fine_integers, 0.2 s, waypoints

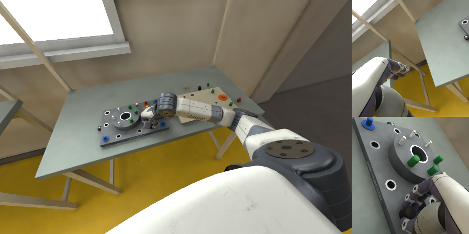R 499 -96 37, 1 0 -100, 87 50 1, 14, tips 14 31 124, 24 59 126, 6 61 124, -10 43 56, -22 41 51. L 371 399 325, 0 0 -100, -100 0 0, 96, tips 15 12 123, 21 -106 124, 4 -106 125, -13 -107 122, -28 -104 102. Base. Head -28 50. Camera 116 -36 542, 57 -30 -77, -47 -88 0
49877,-9556,3653,15713,27097,142,1406,1431,3100,12363,2369,5946,12556,580,6067,12424,-1003,4250,5601,-2182,4146,5084,37104,39939,32475,-22194,22223,-19,9600,1502,1197,12309,2112,-10565,12424,400,-10619,12530,-1256,-10691,12154,-2816,-10436,10223,0,0,0,-4928,8755

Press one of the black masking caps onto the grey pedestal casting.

49807,-9658,3409,15757,27168,-31,1381,1434,2948,12364,2375,6000,12558,580,6121,12430,-1015,4276,5590,-2141,4148,5077,37284,39904,32459,-22196,22234,5,9600,1502,1197,12309,2112,-10565,12424,400,-10618,12530,-1257,-10691,12154,-2817,-10436,10223,6,16,-2,-4915,8751
